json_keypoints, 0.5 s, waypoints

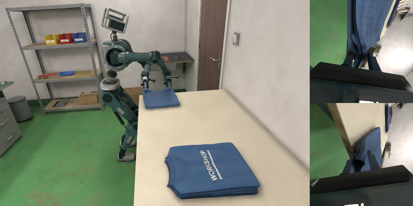R 474 -213 828, 0 -88 -47, -1 -47 88, 36. L 264 -214 831, -1 -88 -47, -2 -47 88, 37. Base. Camera 303 -1755 1467, 2 90 -44, 100 -5 -6
{"right": {"points": [474.3, -107.3, 883.8, 474.7, -200.5, 803.2, 474.2, -226.5, 852.5]}, "left": {"points": [265.5, -108.3, 887.1, 263.5, -227.6, 856.2, 264.7, -201.2, 806.0]}, "base": [0.0, 0.0, 0.000]}

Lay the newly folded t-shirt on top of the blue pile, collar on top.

{"right": {"points": [474.9, -110.9, 885.2, 475.2, -204.8, 805.9, 474.6, -229.4, 852.6]}, "left": {"points": [265.7, -112.0, 887.9, 263.7, -230.7, 855.9, 264.9, -205.7, 808.3]}, "base": [0.0, -0.1, 0.000]}
